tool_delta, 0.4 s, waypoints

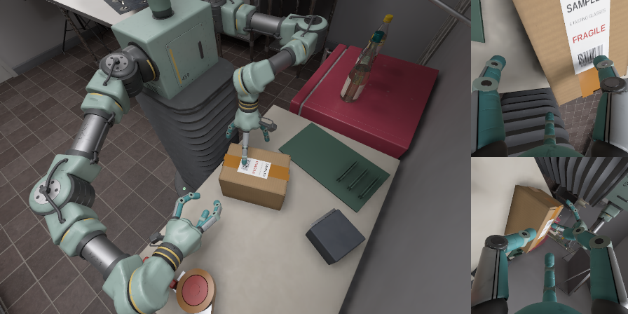R -115 549 208, 35 42 84, 16 -91 39, 50, tips 0 -33 147, 29 17 146, -29 17 146. L 2 609 454, -6 98 -20, -12 -21 -97, 142, tips 0 82 147, 71 -41 147, -71 -41 146. Base. Camera 754, -5 83 55, 100 6 0

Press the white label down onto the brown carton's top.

R499500501500500500501t500500500i500500500m500500500 L501494524500500500500t500500500i500500500m500500500 B500500500
